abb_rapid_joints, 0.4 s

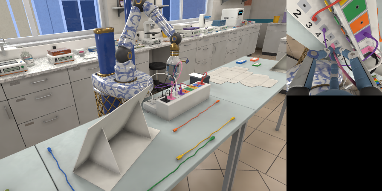R joints -105 26 -66 130 20 44 91, 304 207 163, 7 -17 -98, 41 -90 18, 3, tips 0 -11 147, 7 5 147, -8 5 147. Torso joints 583. Base. Camera 1072 -686 593, -70 58 -42, 65 76 -4
MoveAbsJ [-104.7,25.9,-66.1,129.6,19.8,44.4,91.1], vmax, fine, tool0;
g_MoveTo 3.4;
Set_thumb [0.0,-11.1,146.9];
Set_index [7.4,5.2,147.1];
Set_middle [-7.6,4.7,147.2];
Set_torso [582.7];
Set_base [0.0,0.0,0.0];

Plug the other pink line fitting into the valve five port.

MoveAbsJ [-97.4,30.0,-57.8,132.1,26.3,37.2,86.4], vmax, fine, tool0;
g_MoveTo 2.4;
Set_thumb [0.0,-11.1,147.0];
Set_index [6.4,3.8,146.5];
Set_middle [-7.4,4.1,146.7];
Set_base [-0.1,0.1,0.0];
